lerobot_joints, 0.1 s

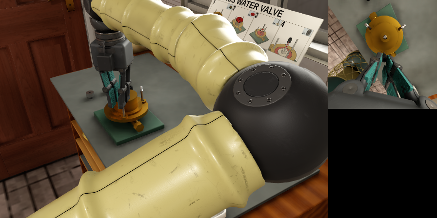R joints 120 35 81 110 -64 -90 -133, 637 -44 1009, 1 1 -100, 43 -90 0, 13. Torso joints 455. Camera 197 -589 1405, 63 57 -53, 65 -76 -5
{"j1.pos": 120.0, "j2.pos": 35.2, "j3.pos": 81.1, "j4.pos": 109.5, "j5.pos": -64.4, "j6.pos": -90.0, "j7.pos": -132.8, "grip.pos": 11, "t1.pos": 455.3}

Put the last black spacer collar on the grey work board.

{"j1.pos": 120.9, "j2.pos": 33.3, "j3.pos": 82.1, "j4.pos": 107.1, "j5.pos": -62.6, "j6.pos": -91.6, "j7.pos": -130.6, "grip.pos": 0, "t1.pos": 454.4}
